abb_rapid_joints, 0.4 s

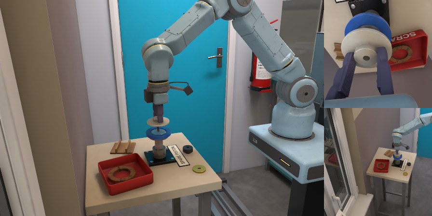R joints 9 35 23 91 -34 67 -4, 602 56 150, 0 0 -100, -7 100 0, 32. Torso joints 512. Camera 774 805 442, -22 -92 -32, -97 25 -4
MoveAbsJ [9.3,35.0,23.1,90.9,-33.8,67.0,-4.1], vmax, fine, tool0;
g_MoveTo 32.4;
Set_torso [512.1];

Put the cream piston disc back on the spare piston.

MoveAbsJ [9.0,36.5,22.5,92.4,-33.5,63.4,-2.3], vmax, fine, tool0;
g_MoveTo 22.8;
